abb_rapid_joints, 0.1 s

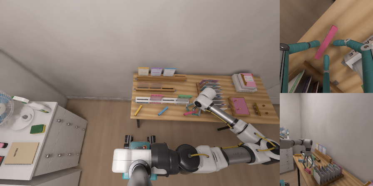R joints 78 88 -92 129 81 -81 27, 377 -436 60, -7 -2 -100, 96 26 -7, 38, tips 0 -25 200, 22 13 200, -22 13 200. Torso joints 359. Base. Camera 64 -9 1063, 43 2 -90, 3 -100 -1
MoveAbsJ [77.7,88.2,-91.9,129.4,80.8,-81.5,26.9], vmax, fine, tool0;
g_MoveTo 38.2;
Set_thumb [0.0,-25.2,199.6];
Set_index [22.3,12.7,199.8];
Set_middle [-22.2,12.9,199.8];
Set_torso [359.3];
Set_base [0.0,0.0,0.0];

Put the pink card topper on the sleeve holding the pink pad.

MoveAbsJ [77.2,88.0,-92.3,129.3,80.1,-80.9,27.1], vmax, fine, tool0;
g_MoveTo 38.3;
Set_thumb [0.0,-25.5,199.6];
Set_index [22.3,12.3,199.7];
Set_middle [-21.9,12.7,199.8];
Set_base [0.0,-0.2,0.0];
